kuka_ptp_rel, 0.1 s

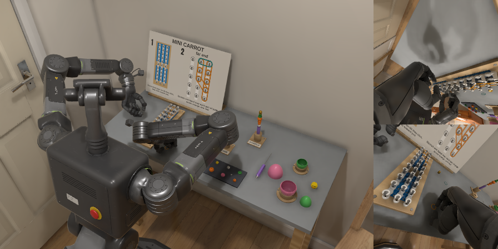R joints 104 10 -101 126 55 -104 126, 389 13 6, 4 -1 -100, 98 -18 4, 4, tips 18 33 106, 18 61 108, 6 43 74, -10 40 66, -21 39 60. L joints -56 135 47 83 153 -81 107, 479 187 61, -25 -93 -28, 38 -36 85, 1, tips 18 -35 106, 18 -59 108, 6 -43 74, -10 -40 66, -22 -39 59. Torso joints 167. Base. Camera -419 -680 1132, 59 42 -69, 54 -84 -5

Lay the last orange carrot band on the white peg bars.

R: PTP_REL {A1 -0.16, A2 0.03, A3 -0.19, A4 -0.09, A5 -0.26, A6 0.12, A7 -0.02}
R: GRIP(4.0)
L: GRIP(1.1)
